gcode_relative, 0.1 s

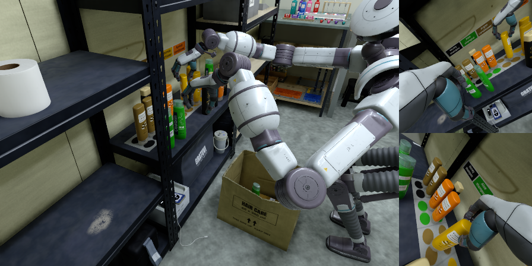R 1054 48 804, 23 -5 -97, 73 67 14, 33, tips 22 30 153, 30 84 155, 6 83 154. L 782 379 845, 15 0 -99, -99 1 -15, 60, tips 21 -17 153, 30 -98 154, 6 -98 154. Base. Camera 350 1212 1339, 38 -74 -55, -89 -46 0

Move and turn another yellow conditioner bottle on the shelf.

T1 G91 G1 X10.0 Y-16.6 Z1.0 A0.0 B-0.3 C-6.7 S17.9
T2 G91 G1 X0.0 Y0.0 Z0.0 A0.0 B0.0 C0.0 S60.4
